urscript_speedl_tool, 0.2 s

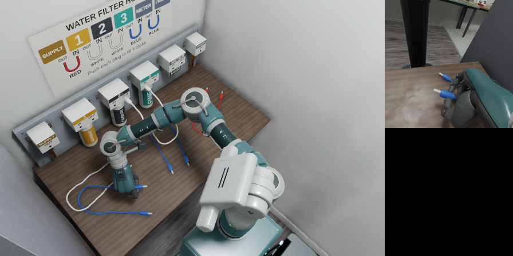R -109 1077 430, 31 95 8, 12 5 -99, 2, tips 18 34 106, 19 58 108, 6 44 63, -9 41 56, -22 42 51. Base. Camera 1916, 8 83 55, 100 -9 0

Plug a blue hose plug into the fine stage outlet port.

speedl(in_tool([0.011, -0.018, -0.211, 0.62, -0.55, -0.72]), a=5)
rq_move(255)
set_thumb([0.001, 0.000, 0.005])
set_index([0.000, 0.000, 0.000])
set_middle([0.000, 0.000, 0.000])
set_ring([-0.005, 0.004, -0.002])
set_little([0.000, 0.000, 0.000])
set_base([0.000, 0.000, 0.00])
